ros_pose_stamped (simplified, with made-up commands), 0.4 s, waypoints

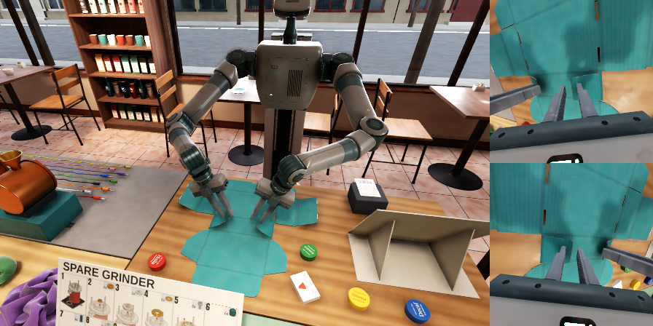R 693 -156 50, 0 41 -91, 0 91 41, 27. L 693 -37 51, 0 -41 -91, 0 91 -41, 27. Base. Camera 1375 62 756, -81 -17 -56, -20 98 -1
right_pose: {position: {x: 0.6931, y: -0.1561, z: 0.0499}, orientation: {x: 0.001, y: -0.978, z: -0.210, w: 0.000}}
right_gripper: {position: 0.0267}
left_pose: {position: {x: 0.6928, y: -0.0366, z: 0.0505}, orientation: {x: -0.001, y: -0.978, z: 0.209, w: 0.002}}
left_gripper: {position: 0.0270}
base: {forward: 0.0000, left: 0.0000, turn_left: 0.000}

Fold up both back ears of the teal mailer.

right_pose: {position: {x: 0.6932, y: -0.1482, z: 0.0298}, orientation: {x: 0.000, y: -0.977, z: -0.213, w: 0.000}}
left_pose: {position: {x: 0.6931, y: -0.0451, z: 0.0303}, orientation: {x: -0.002, y: -0.977, z: 0.214, w: -0.002}}
left_gripper: {position: 0.0269}
base: {forward: 0.0000, left: 0.0001, turn_left: 0.000}
